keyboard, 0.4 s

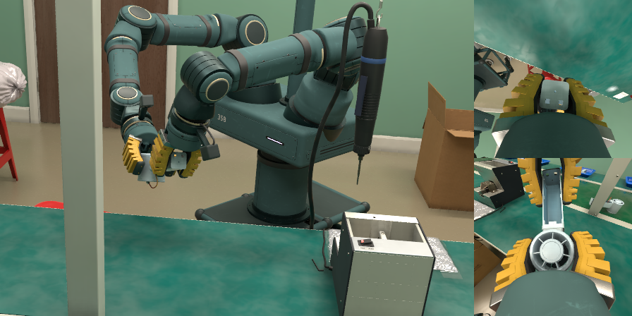R -129 491 1126, 41 34 -84, -84 -22 -50, 51. L -89 457 1052, -29 94 19, -89 -19 -42, 27. Camera 615, 3 38 93, 100 -7 0

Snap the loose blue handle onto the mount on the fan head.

R> x10 L> a3 f2 s1 i2 e2 x22
